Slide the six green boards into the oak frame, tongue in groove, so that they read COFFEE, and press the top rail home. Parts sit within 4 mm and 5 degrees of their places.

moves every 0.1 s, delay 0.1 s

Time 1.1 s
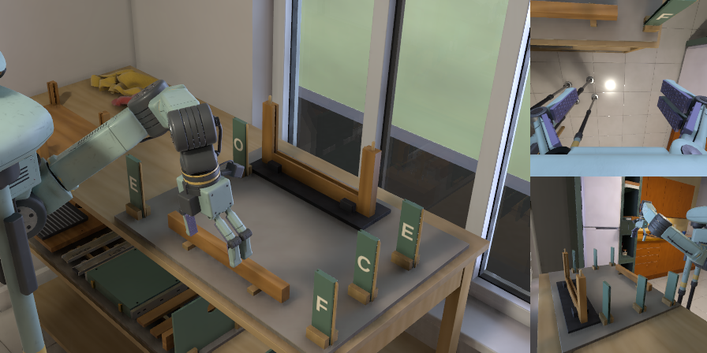C531 R480691513513599502571492430120e445661593

hold
R500497500
R500490500e500491500
R500483500e500482500
R500479500e500478501
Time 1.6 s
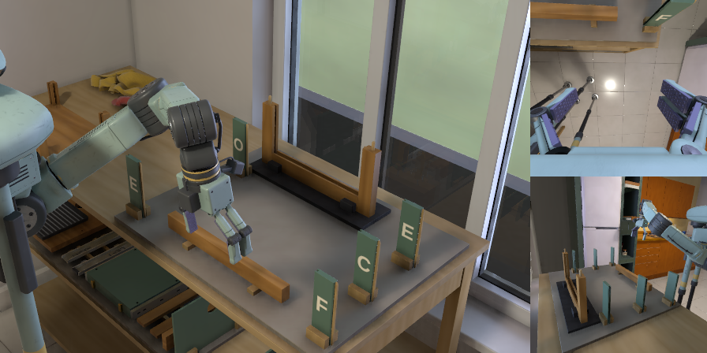C531 R480686513513599502571492430120e445657592

R500484500e501483501
R500490500e501490500
Re500497500
hold
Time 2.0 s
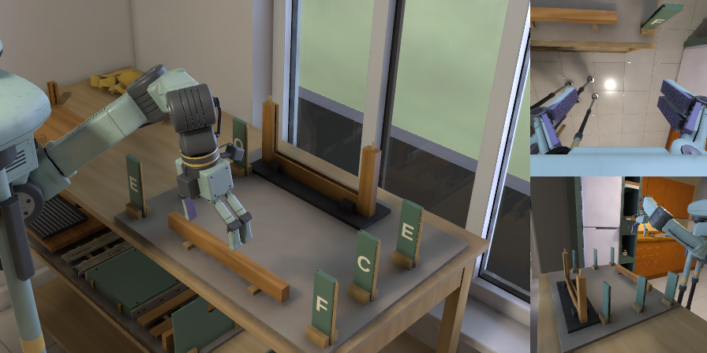C531 R480682513513599502571492430120e445653593

hold
hold
R500500500
B505496494
B515487482
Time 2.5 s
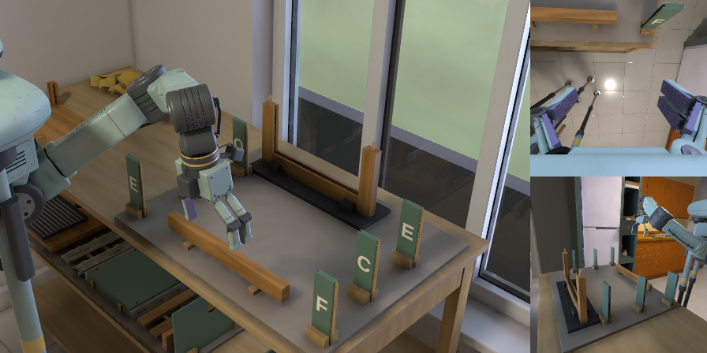C531 R480682513513599502571492430120e445653593

B526477467
B535468456
B540464449
B539465451
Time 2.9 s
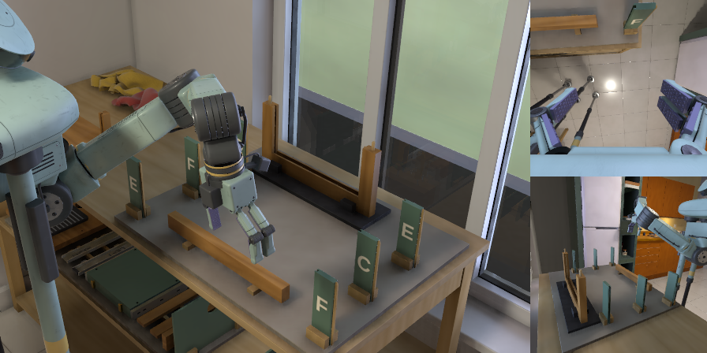C531 R496682502513599501563492422120e470653584

B534470457
B523479471
B512489484
hold
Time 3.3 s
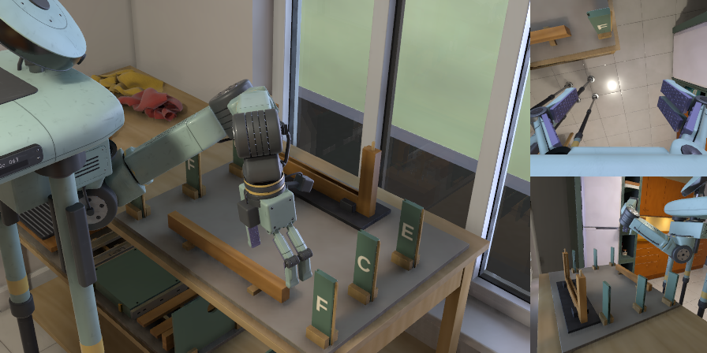C531 R508683491513599499555492417120e490653576

hold
hold
hold
hold
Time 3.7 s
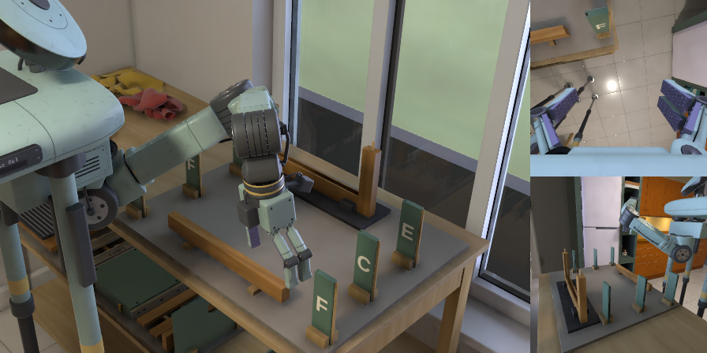C531 R507682491513599499555492417120e489653576

hold
R509498509501505496500
R520497520502512490460
R532499532502519484460
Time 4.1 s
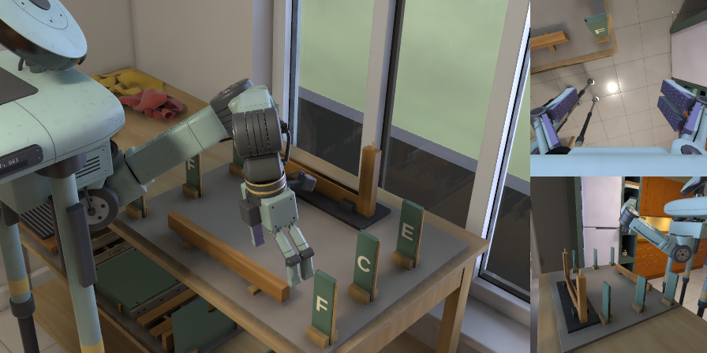C531 R511682495519598499548490413120e488652579

R541503540502523480460
R546505546501526479460e494523559
R545504548501527480460e491530562
R542501552504528481460e486532561
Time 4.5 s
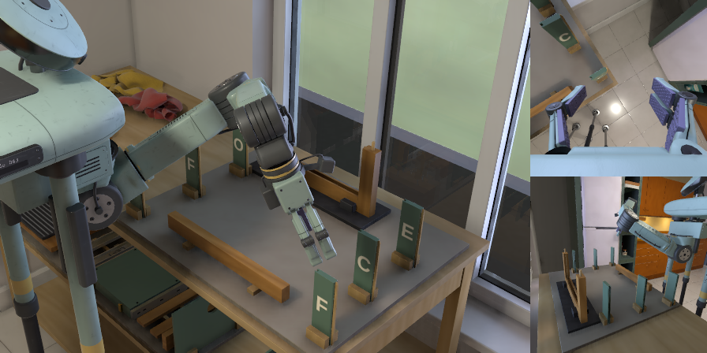C531 R528683513544589490510483402091e485661602

R537499553508528485460
R533503551511530495463
R531511549513532505500
R531519544514532513500
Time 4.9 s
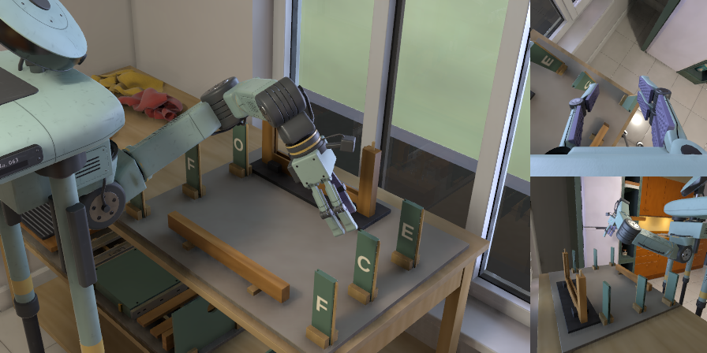C531 R542685534546587481468496405054e480672619

R531523540514531517500e512514491
R527523532513527517500e514504482
R522522525512522514500e510492481
R514517516508514509500e505490487
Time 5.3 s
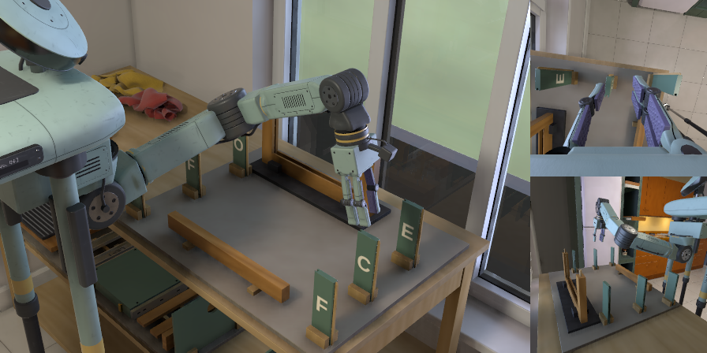C531 R553694549517597485434500425045e484674614

R507514508505507504500
R502511502
R500507500
R500503500
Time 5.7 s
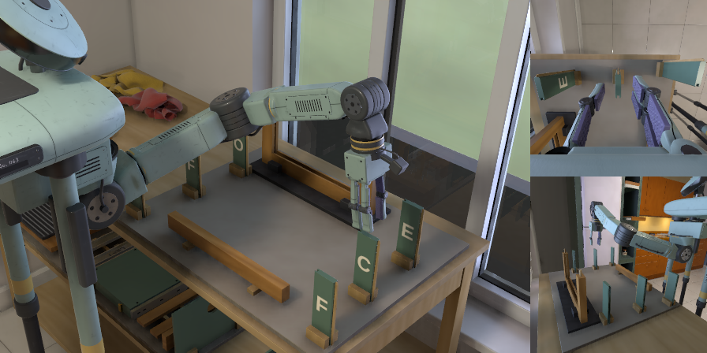C531 R555699551512598488429500429045e485674613

R500501500500500500500
R500500500
hold
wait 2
R500517500
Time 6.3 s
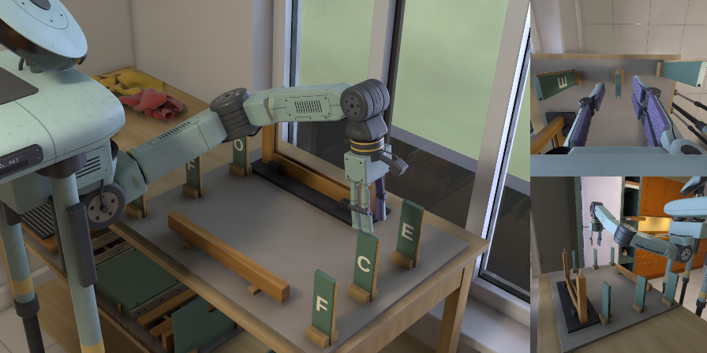C531 R555699551512598488429500429045e485674613

R500533500500500500460
R501541500500500500460
R500535500500500500460
R500522500500500500460
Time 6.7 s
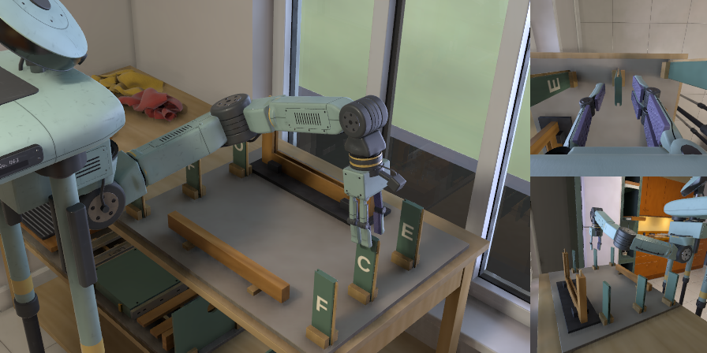C531 R555709551512598488429500429042e485679616

hold
hold
hold
hold
